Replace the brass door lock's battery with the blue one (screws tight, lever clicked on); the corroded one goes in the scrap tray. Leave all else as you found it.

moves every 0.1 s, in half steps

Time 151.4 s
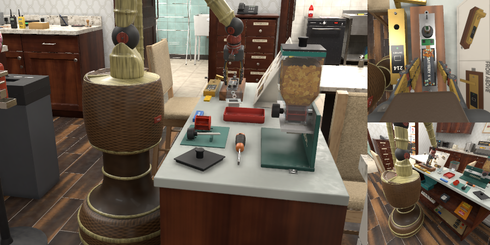C519 R558602706506594534598500481054e479462689

R498496498500500500460
hold
R498498500500500500460
R498498500500500500460
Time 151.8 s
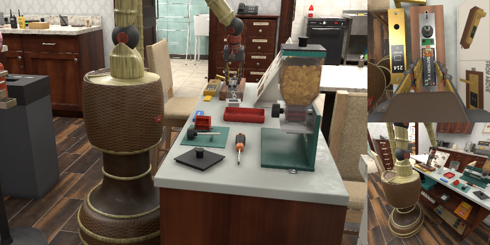C519 R558602706506594534598500481036e479462689

R498496500500500498464
hold
hold
hold
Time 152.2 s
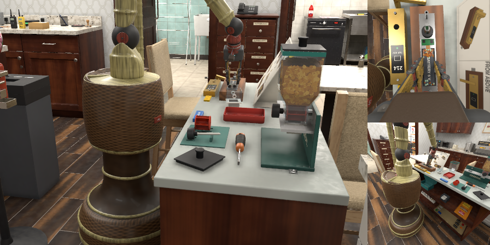C519 R558602706507594533598500481031e478462689

R498496498
hold
hold
R498488500
R498476500
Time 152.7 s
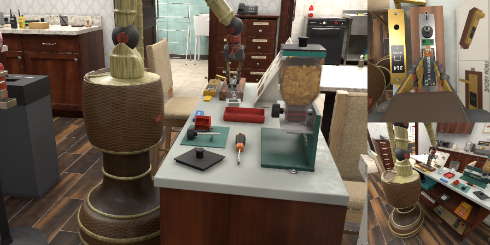C519 R558601706507594533598499481031e478461689

R498456498
R496438499
R497424494498502498500
R498420486496506497500
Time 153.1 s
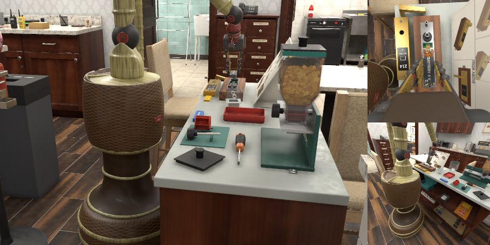C519 R558587705509594532598498480031e471456689

R500426468489518489500
R500440448480528484500
R499454428473540481500
R501468409473548479500
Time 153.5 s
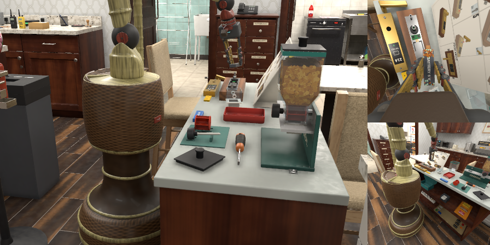C519 R558576692526596514589482458031e456449691

R503478397480552482500
R502482389488556487500
R503488381497558490500
R501492377503558492500
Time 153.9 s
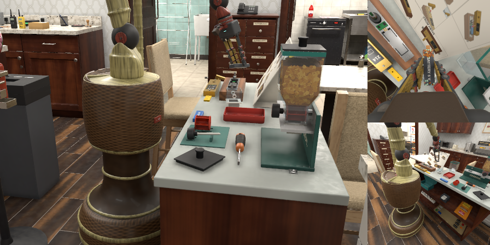C519 R560573668536593495563472428031e450447689

R500498373507558493500
R498506373509558495500
R499516377512556497500
R499526381514554496500
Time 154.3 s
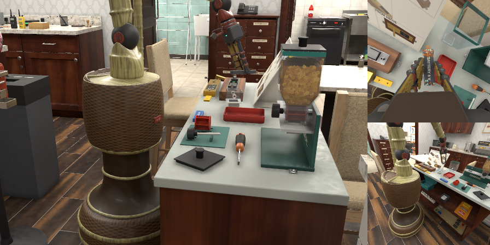C519 R560575641536593489527478406031e455449683

R500540385518550496500
R498552389520548498500
R497560396520544498500
R499562407520538498500
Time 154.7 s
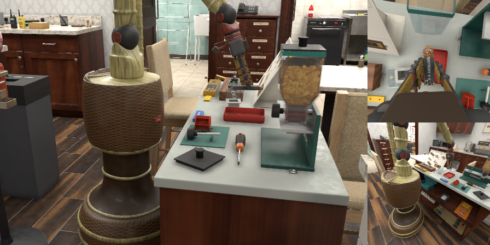C519 R561588618533594492493494400031e466456670

R498548432514528496500
R497530456508518497500
R495510478504510498500
R497502494
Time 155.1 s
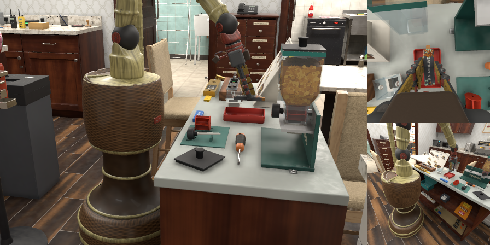C519 R561593610534594494482500402031e471461662

hold
hold
hold
hold
R496504502
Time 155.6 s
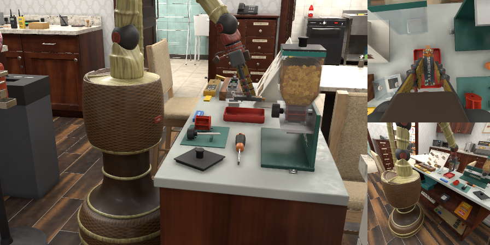C519 R561594610534594494481500402031e471461661

R492516503
R491534505
R489544507
R491550505
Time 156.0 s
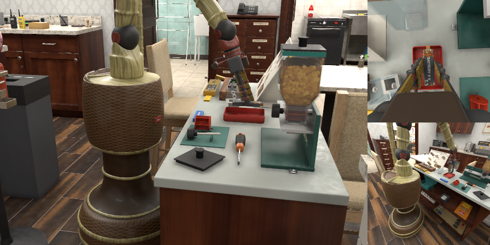C519 R560601611534594494482500402031e473464660

R494548503
R496540502
R498530500
R498518500
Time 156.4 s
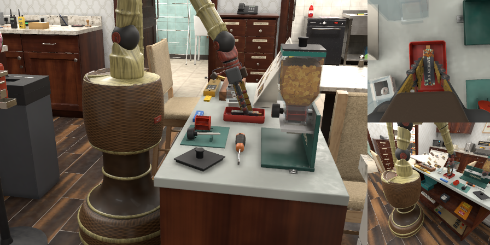C519 R559611611534594494481500402031e477468657

R496512500
hold
R498498500
hold
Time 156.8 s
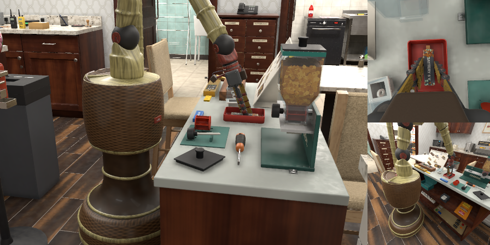C519 R559613611534594494481500402031e477470657

hold
R498498500500500500519
hold
hold
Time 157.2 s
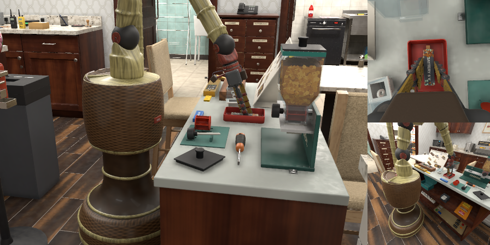C519 R559613611534594494481500402031e478470657

hold
hold
hold
hold
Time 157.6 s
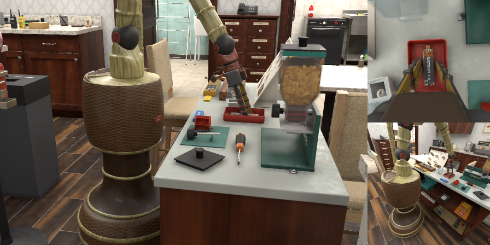C519 R559613611534594494481500402047e477470657

hold
hold
hold
R498486500
R498470502
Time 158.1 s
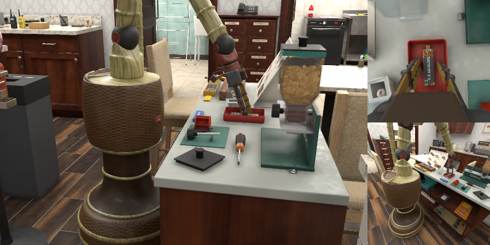C519 R559612611534594494481500402050e477469657

R498444500
R496426500500498500500
R492418499496494500500
R482428498492486503506
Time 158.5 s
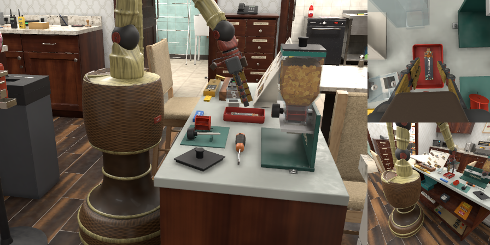C519 R558598611534594493483499401050e471462661

R471442497487474506500
R459458495481466510500
R449470494475456511500
R441480495473450511500
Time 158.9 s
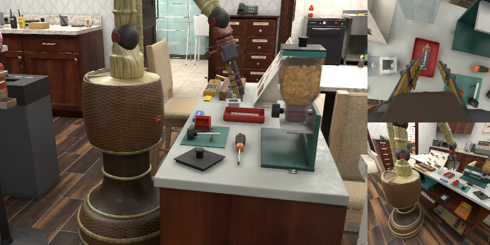C519 R550589610531594488509485402055e463456667

R437488494475448511500
R439492494479446511500
R439498495487444512500
R441502495495444511500
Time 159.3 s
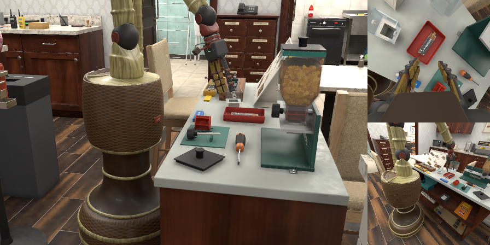C519 R537587609529595486549473417056e455453670

R441508495505446509500
R441514497511444511500
R443516497519444510500
R443520499524444511500
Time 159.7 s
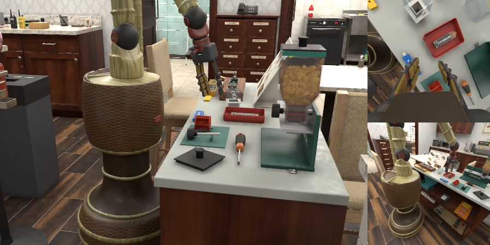C519 R524590608525597506581483444056e453455664

R441522499526444513500
R443522499526446513500
R455516497521458509500
R468510500515470508500
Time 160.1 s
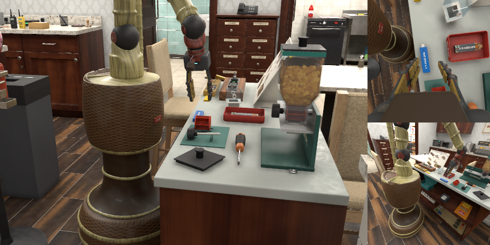C519 R513595607510595530597497476056e458461651

R482504502507484505500
hold
R499496504500500500500
hold
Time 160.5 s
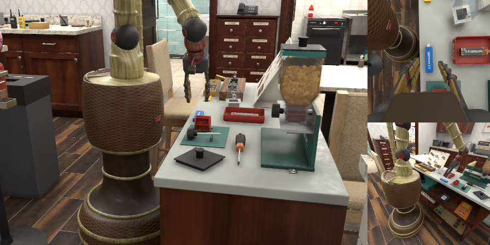C519 R511596607506594534599500483056e459463649

R498500502
R501512506
R501526510
R502542516
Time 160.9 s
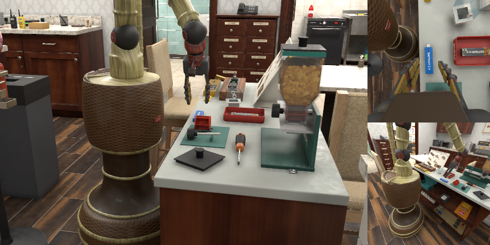C519 R511599608506594534599500483056e460464648

R504552520
R504550520
R502544520
R500532516
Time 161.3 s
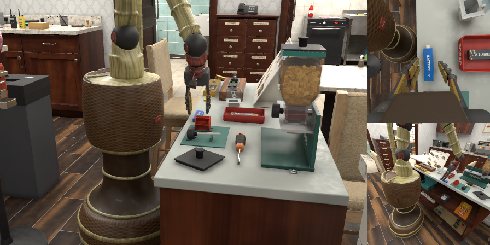C519 R512611612506594534599500483056e464468645

R499520510
R499508506
hold
R500496500
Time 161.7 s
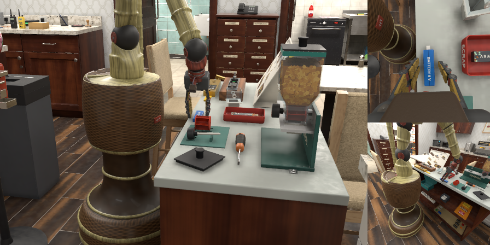C519 R512614613506594534599500483056e464470645

R500496500500498500460
R500496500500498500460
R498498502500500500460
R498498502
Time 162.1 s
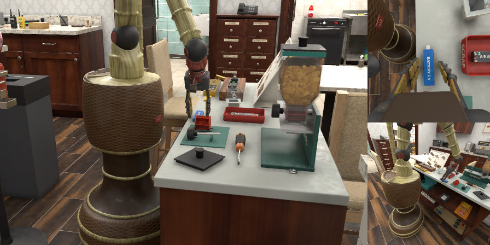C519 R512614613506594534599500484055e465470645

hold
R500496502500500500460
R498496502500500500460
R498498502498500500462
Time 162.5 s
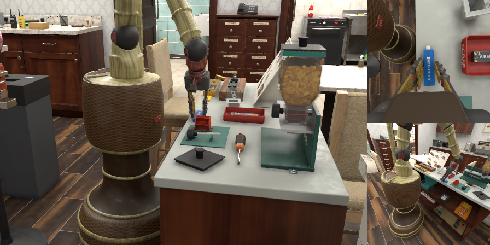C519 R512614613506594534599500484032e465470645

hold
R498498502500500500500
hold
hold
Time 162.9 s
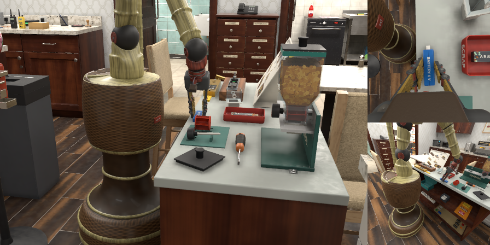C519 R512614613506594534599500484031e465470645

R500486500
R500470500
R498444502
R499424504
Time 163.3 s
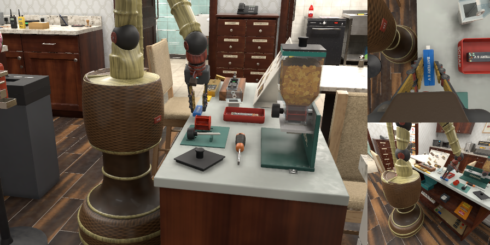C519 R512606613506594534599500484031e462467648

R500414504
R501414506498500498500
R508420515489500495500
R513424527479500493500
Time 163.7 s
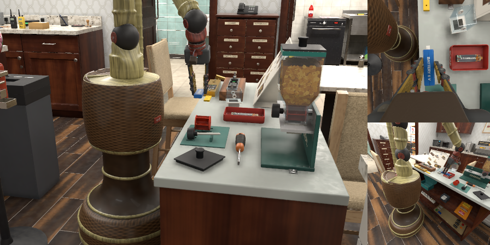C519 R513588615508596528599496484031e456457658

R520432544466502488500
R527438557458504485500
R535450572458502483500
R543460583466502484500
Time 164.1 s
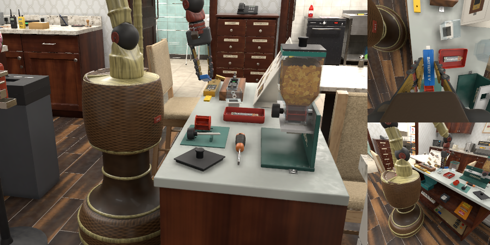C519 R520576629520598497597480485031e441449682

R546472591478500487500
R548480595489498489500
R549488599497498492500
R551494602503496494500
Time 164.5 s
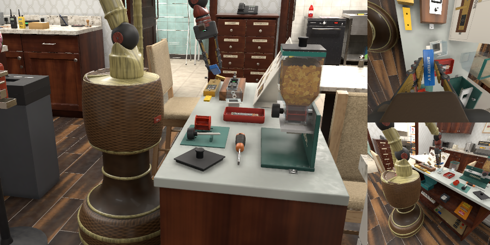C519 R531573651527596488595472488031e432447692

R552498606509496495500
R550502607516496496500
R550506607520496498500
R549512605522496499500
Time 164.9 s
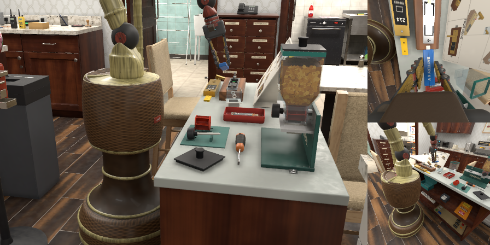C519 R543574674529596498595471487031e436447692

R549518605529496503500
R547526603535496506500
R547534599539496507500
R544538591541498507500
